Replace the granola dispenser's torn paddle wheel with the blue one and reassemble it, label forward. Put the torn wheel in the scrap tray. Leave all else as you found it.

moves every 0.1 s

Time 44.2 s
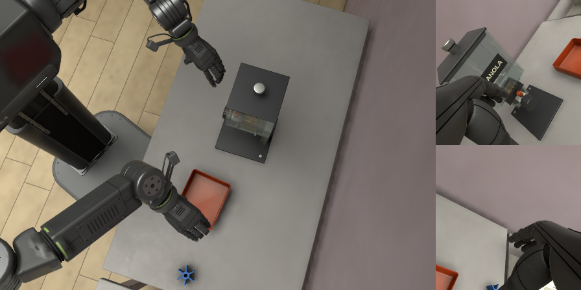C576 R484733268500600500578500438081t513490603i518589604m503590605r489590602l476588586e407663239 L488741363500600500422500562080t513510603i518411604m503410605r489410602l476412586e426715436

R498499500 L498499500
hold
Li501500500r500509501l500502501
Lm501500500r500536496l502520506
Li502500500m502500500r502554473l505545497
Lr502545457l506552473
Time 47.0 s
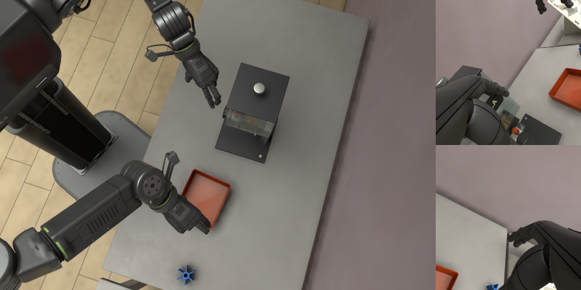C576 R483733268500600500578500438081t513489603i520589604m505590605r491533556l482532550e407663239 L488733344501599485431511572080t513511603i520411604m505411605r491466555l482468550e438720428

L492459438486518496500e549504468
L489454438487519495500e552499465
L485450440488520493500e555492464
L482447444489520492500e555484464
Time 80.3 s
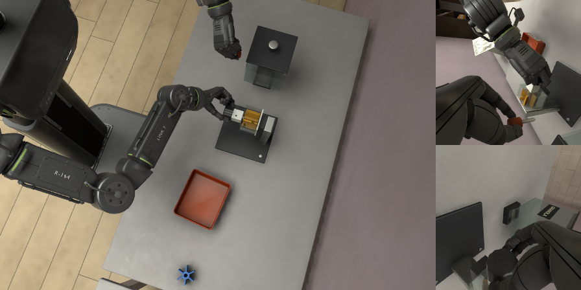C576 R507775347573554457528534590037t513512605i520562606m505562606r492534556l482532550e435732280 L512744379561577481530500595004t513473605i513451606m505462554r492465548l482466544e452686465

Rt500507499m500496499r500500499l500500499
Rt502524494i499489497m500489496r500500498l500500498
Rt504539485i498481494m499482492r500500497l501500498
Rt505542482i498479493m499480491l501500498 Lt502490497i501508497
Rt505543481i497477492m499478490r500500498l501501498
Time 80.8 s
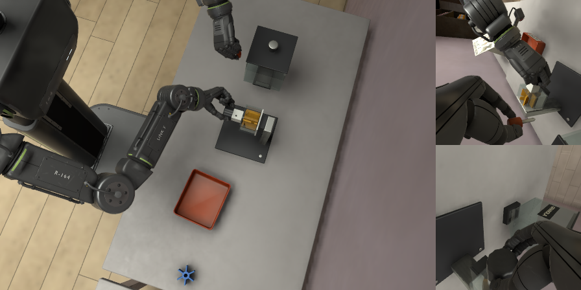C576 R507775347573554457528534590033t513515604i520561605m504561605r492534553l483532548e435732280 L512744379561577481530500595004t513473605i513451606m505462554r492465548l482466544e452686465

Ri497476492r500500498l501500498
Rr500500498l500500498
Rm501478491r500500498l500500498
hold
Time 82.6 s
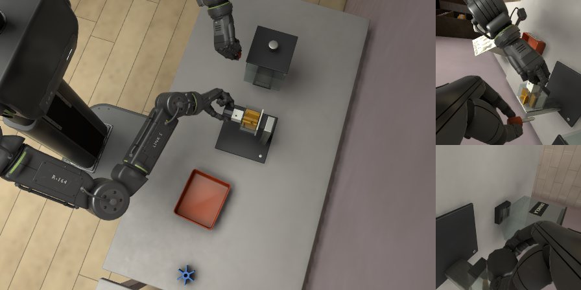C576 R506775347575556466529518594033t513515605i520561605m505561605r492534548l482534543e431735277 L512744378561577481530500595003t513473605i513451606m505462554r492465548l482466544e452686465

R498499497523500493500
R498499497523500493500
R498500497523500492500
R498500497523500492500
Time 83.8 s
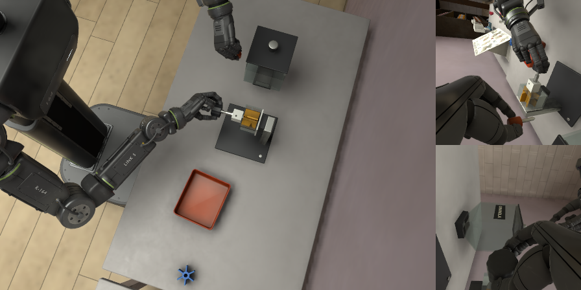C576 R496776349585552494527466590033t511515605i520560605m505561605r492534548l482534543e405753275 L512744378561577481530500595003t513473605i513451606m505462554r492465548l482466544e452686465

R477500507
hold
R494499501
hold
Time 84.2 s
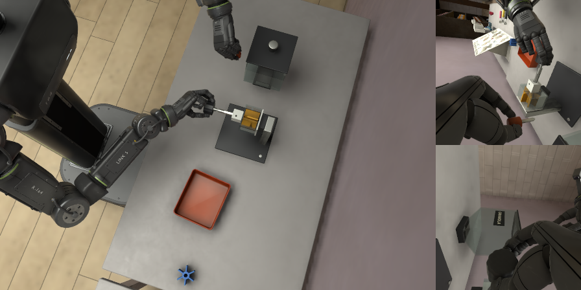C576 R492776351585552494527466590033t512515605i520560605m505561605r492534548l482534543e401755275 L512744378561577481530500595003t513473604i513451606m505462554r492465548l482466544e452686465

hold
hold
R499501500499500497500t505536486i498481494m499482493r500501499l500501499
R499504500498500494500t505531489i498484495m499484494
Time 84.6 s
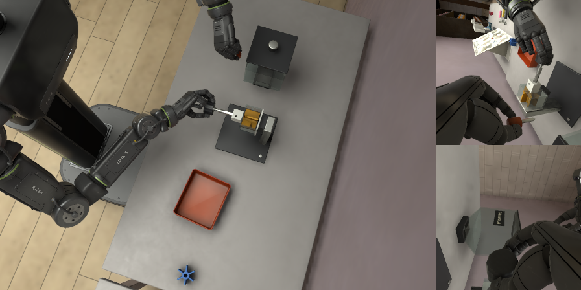C576 R492776351586551494526466590033t512515605i520561605m505560605r492535547l482534543e400755275 L512744378561577481530500595003t513473604i513451606m505462554r492465548l482466544e452686465

R500505501498501492500t504527492i499486496m500486495
R500506500498501492500t502520496i499490498m500490497
Rt500507499i500496499m500497499
Rt499500500i499500500m500501500
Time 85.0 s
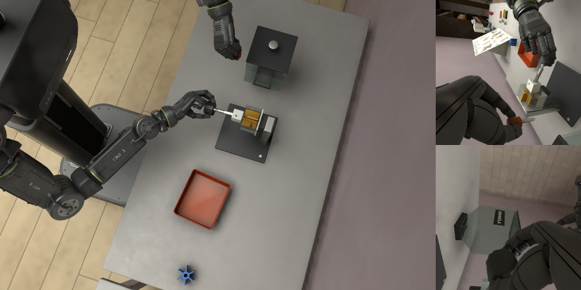C576 R492778351590544492524466591035t513513605i520561605m505561605r492535547l482535542e395758280 L512744378561577481530500595003t513473604i513451606m505462554r492465548l482466544e452686465

Rt499500500i500501500m500502500
Rt500499500i500502500m500502500
Rt500499500i500502500m500502500
Rt500495499i500505500m500505500r500500501l500500501
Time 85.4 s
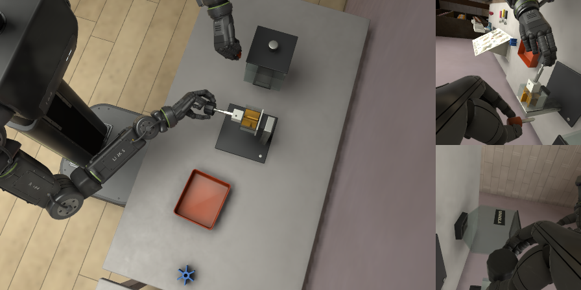C576 R492778351590544492524466591039t512512605i520564605m505564605r492535547l482535542e395759281 L512744378561577481530500595003t513473604i513451606m505462554r492465548l482466544e452686465

Rt500492499i500510500m500511500r500500503l500499503
Rt500492500i500510500m500511500r500499503l500498505
Rt500496500i500506500m501506500r500499506l500499503
Ri500501500
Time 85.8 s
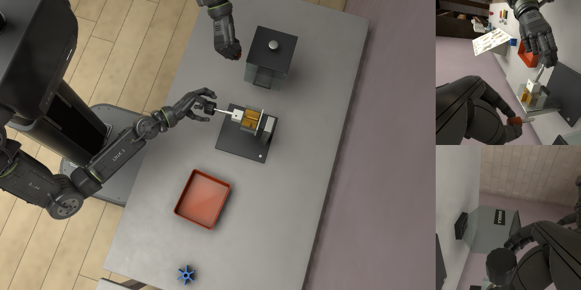C576 R492778351590544492525466591057t512504604i520574606m505574605r492534552l481533547e395759281 L512744378561577481530500595003t513473604i513451606m505462554r492465548l482466544e452686465

Rt500501500l501500501
Rm500499500r500500502
hold
Rr500500501l500500501
Rl500500501
Rl500500501
Rl500500501
Rl500500502
R495494499
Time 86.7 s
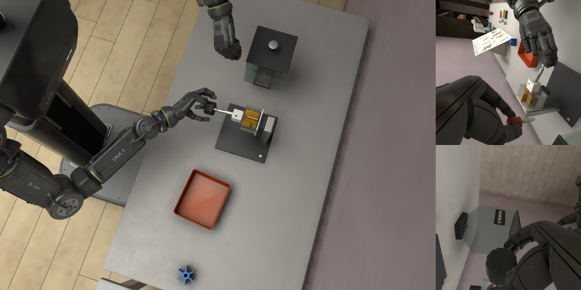C576 R492778351590544492525466591056t512505604i520573606m505573605r492534555l482533549e395759281 L512744378561577481530500595003t513473604i513451606m505462554r492465548l482466544e452686465

R489484497
R490475495499500502500t500506500i500496500m500494500
R500470493498500506500t500512500i500490500m500489500
R513472492497499511500t500512500i500489500m500488500
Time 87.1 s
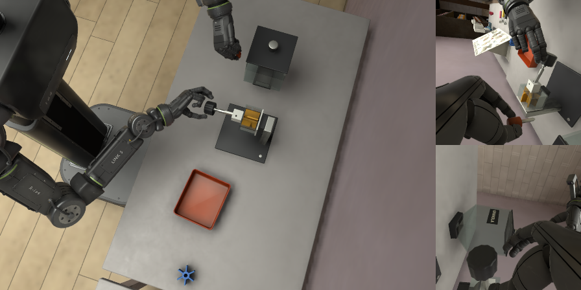C576 R491770349588546491526468591042t512512604i520567606m505566606r492534555l482533550e398756275 L512744378561577481530500595003t513473604i513451606m505462554r492465548l482466544e452686465

R525476492496498516500t500511500i500489500m500488500
R532479493496498518500t500510500i500487500m500487500
R536481492496497519500t500510500i500491500m500494500
R537484491497497519500t500508500i500493500m500494500
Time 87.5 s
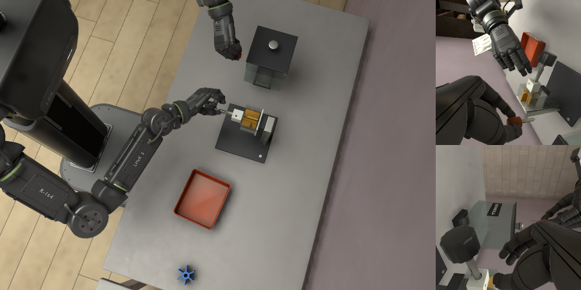C576 R502765347578562491529478593017t512524605i520554606m505554606r492534555l482533550e417743268 L512744378561577481530500595003t513473604i513451606m505462554r492465548l482466544e452686465

R536486489498497519500t500503500
R535489488499497518500i500498499m500498499
R534492487500497517500t501505498i500496498m500496498l500500499
R534495486501498517500t500501500i500499500m500500499l501500500
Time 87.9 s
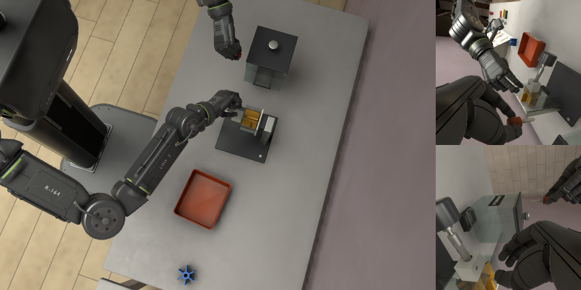C576 R513762344564576492529485595009t513528604i520550604m505550604r492534555l482533550e432727266 L512744378561577481530500595003t513473604i513451606m505462554r492465548l482466544e452686465

R533497486501498517500t500501500
R529501487501498514500m500501501
R521507491501499510500i500501500e518476513
R512514495e511491513
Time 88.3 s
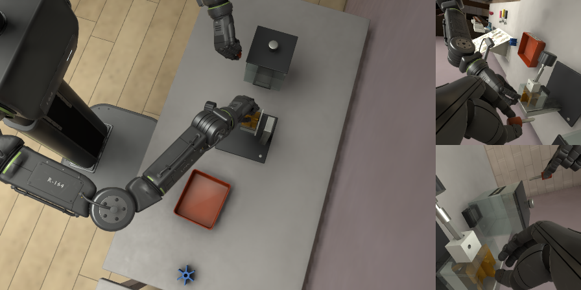C576 R522764340552585494529489595011t513528604i520551605m505551605r492534555l483533550e441715269 L512744378561577481530500595003t513473604i513451606m505462554r492465548l482466544e452686465

R505519499501500503500
R501518501
R499512501
hold
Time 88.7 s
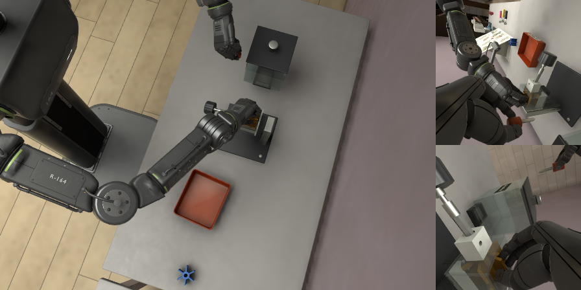C576 R523769341551586494529489595011t513528604i520551605m505551605r492534555l483533550e442715272 L512744378561577481530500595003t513473604i513451606m505462554r492465548l482466544e452686465

hold
hold
Rt500502500i500497500m500497500
R498499500t500504500i500495500m500495500
Rt500504500i500495500m500495500
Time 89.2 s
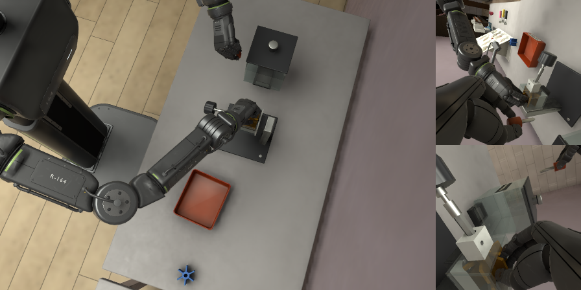C576 R523770341551586494529489595007t513529604i520549605m505548605r492534555l483533550e442716272 L512744378561577481530500595003t513473604i513451606m505462554r492465548l482466544e452686465

Rt500504500i500495500m500495500
Rt500504500i500495500m500495500 Lt502491498i501509498
Rt500503499i500498499m500498499
Rt501509497i499496498m499496497r500500499l500500499
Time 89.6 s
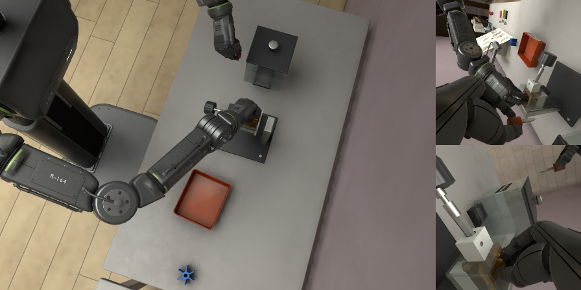C576 R523769341551586494529489595001t513531605i520545606m506545606r492534555l483533550e442716272 L512744378561577481530500595003t513472604i513450606m505462554r492465548l482466544e452686465

Rt502516493i498494496m499493495r500500497l500500498
Rt502517492i498492496
Rt502517493m499492496l500500498
Rr500500498l500500498
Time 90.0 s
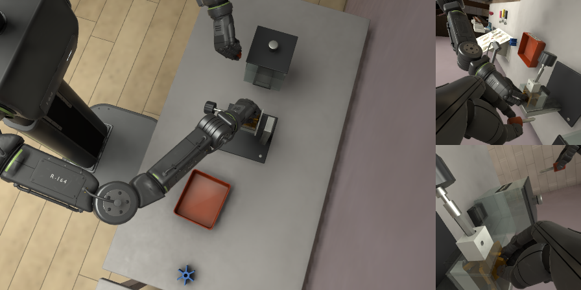C576 R523770341551586494529489595000t513533604i520545605m505545605r492534552l483533548e442716272 L512744378561577481530500595003t513472605i513450606m505462554r492465548l482466544e452686465

Ri498492497r500500498
Rr500500498l500500498
hold
Rr500500498l500500498
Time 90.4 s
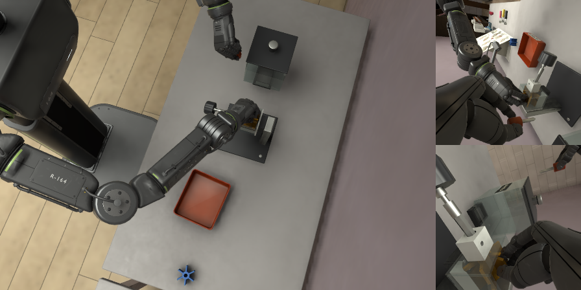C576 R523770341551586494529489595000t512533604i520545605m504545605r492534550l482533546e442716272 L512744378561577481530500595003t513472605i513450606m505462554r492465548l482466544e452686465

R498495499
R499489499
R499479499r499501498l500501499
R499470499
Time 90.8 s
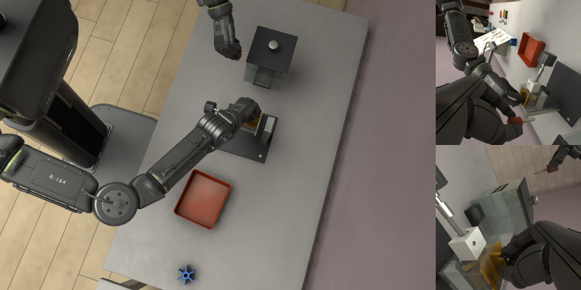C576 R523766341551586494530489595000t513533604i520545605m504545605r492534548l482534544e442715272 L512744378561577481530500595003t513472605i513450606m505462554r492465548l482466544e452686465

R498463500
R498458500
R498464500i498491497r500501499l500501499
R498477499
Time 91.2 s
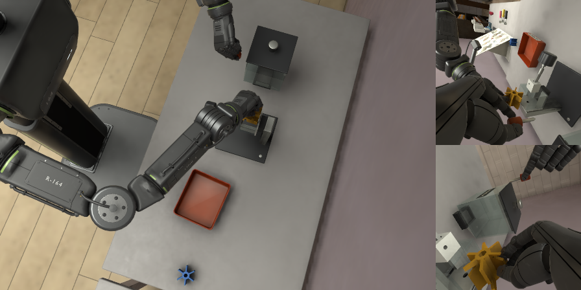C576 R523754341551586494530489595000t513533604i520545605m504545605r491535547l482535543e443709269 L512744378561577481530500595003t513472605i513450606m505462554r492465548l482466544e452686465

R498489499 Lt500492497
hold
hold
hold
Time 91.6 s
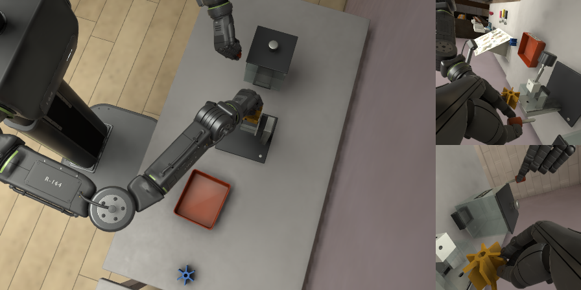C576 R523752341551586494529489595000t512533604i520544605m504545605r491536547l482535543e443708269 L512744378561577481530500595003t513472604i513451606m505462554r492465548l482466544e452686465

R491499489502500499500
R483499476504501498500
R472501458506502497500e470505456
R463503444508503497500
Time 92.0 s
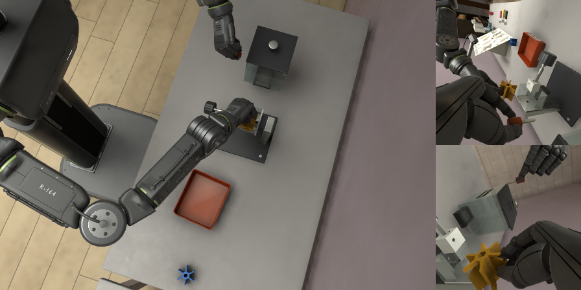C576 R518752332552585497530484594000t512533604i520544605m504545605r491536547l482535543e439709261 L512744378561577480530500595003t513472604i513451606m505462554r492465548l482466544e452686465

R458508436509503497500
R456513434509503497500
R456521435509503497500
R458528438509503497500t501516494i497491496r500501500
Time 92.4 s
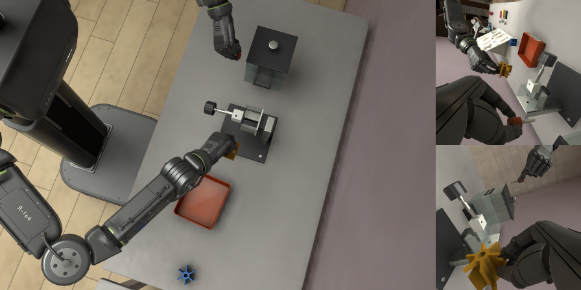C576 R505757311556583504533474591000t512533604i520544605m504545605r491536547l482535543e421711243 L512744378561577481530500595003t513472604i513451606m505462554r492465548l482466544e452686465

R462533446509503497500
R468534452508503497500e461498478
R472536457507504498500
R473540457507504498500
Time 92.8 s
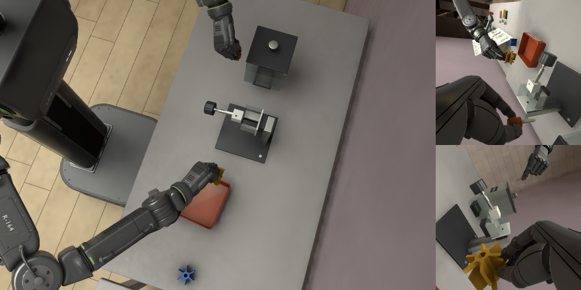C576 R495768296558581510535465587000t512533604i519544605m504544605r492536547l482535543e406712235 L512744378561577481530500595003t513472604i513451606m505462554r492465548l482466544e452686465

R473544459507503497500
R475545463506502497500
R479545470504502497500
R486545480
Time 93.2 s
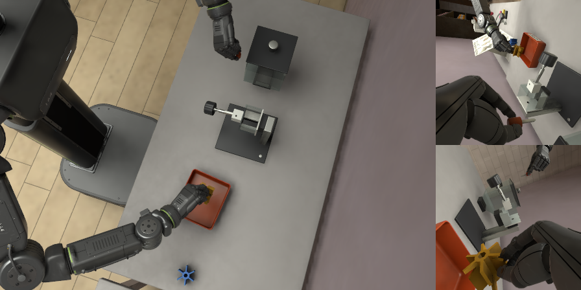C576 R488783285560579514536458583000t512533604i519544605m504544605r492536547l482535543e389730239 L512743378561577481530500595003t513472604i513451606m505462554r492465548l482466544e452686465

R492543489
R496536496e499522519
R497528499e502515515
R498520500e503510511
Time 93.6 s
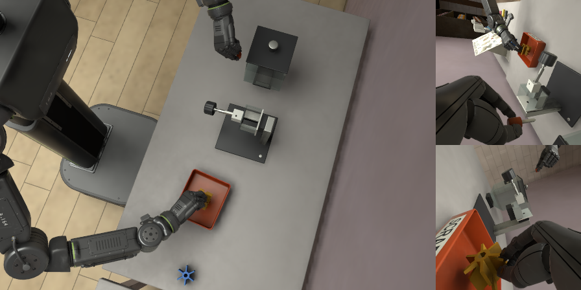C576 R487794283561578514536458583000t512533604i519544605m504544605r492536547l482535543e387739245 L512744378561577481530500595003t513472604i513451606m505462554r492465548l482466544e452686465

R498514500 Li502510497
hold
hold
hold
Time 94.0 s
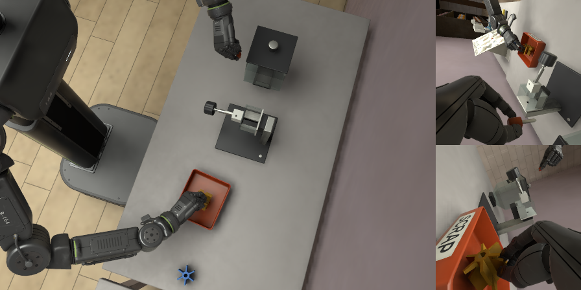C576 R487797283561578513536458583000t512533604i519544605m504544605r492536547l482535543e387741247 L512744378561577481530500595003t513473604i514451606m505462554r492465548l482466544e452686465

hold
hold
hold
R500499500
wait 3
Rt502515494i498492496
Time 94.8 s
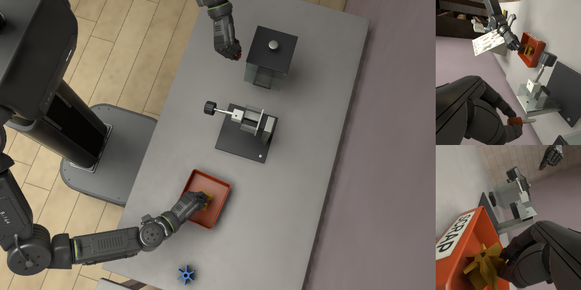C576 R487797283561578513536458583000t512533604i519544605m504544605r492536547l482535543e387741247 L512744378561577481530500595003t513473604i514451606m505462554r492465548l482466544e452686465

Rt501507498i499496499m500497499
Rt500499500i500501500m500501500
hold
Rt500498500i500502500m500502500
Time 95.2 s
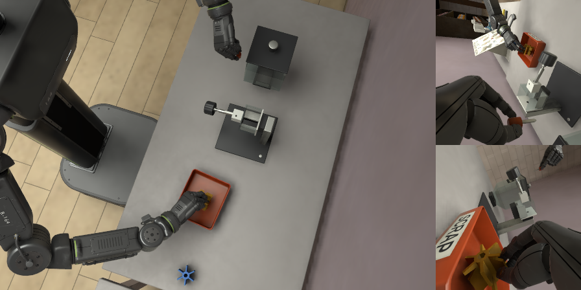C576 R487797283561578513536458583003t512531604i519546605m504546605r492536547l482535543e387741247 L512744378561577481530500595003t513473604i514451606m505462554r492465548l482466544e452686465

Rt500498500i500502500m500502500
Rt500496500i500504500m500504500
Rt501496500i500506500m500505500r500499504l501498502
Rm501504500r500499503l500499502
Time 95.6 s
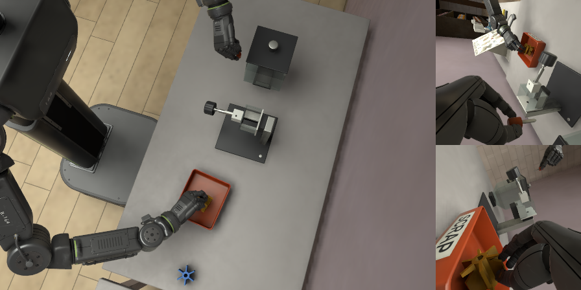C576 R487797283561578513536458583011t512527604i519550605m504551605r492536549l482534544e387741247 L512744378561577481530500595003t513473604i514451606m505462554r492465548l482466544e452686465

Ri501503500r500498506l500498505
Rm501501500r500500503l500499504
R499493500r500501503l500500502
R499483500r500500502l501500501
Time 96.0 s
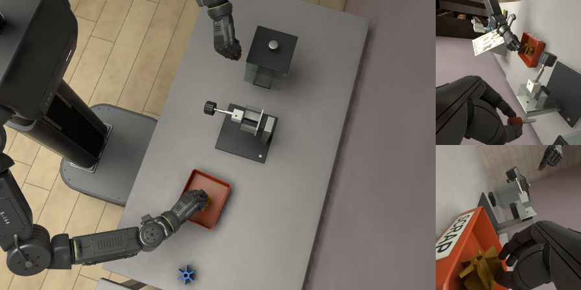C576 R487796283561578513536458583014t512526604i520552605m505552605r492535553l482533548e387740247 L512744378561577481530500595003t513473604i514451606m505462554r492465548l482466544e452686465

R498472496502502500500l501500501
R496466491505505501500t500501500i500499500m500499500r500498502l501500502 Lt502492498i501510496
R493469483511511503500t500504499i500498499m500498499
R490477476516516504500t500501500i500499500m500499500
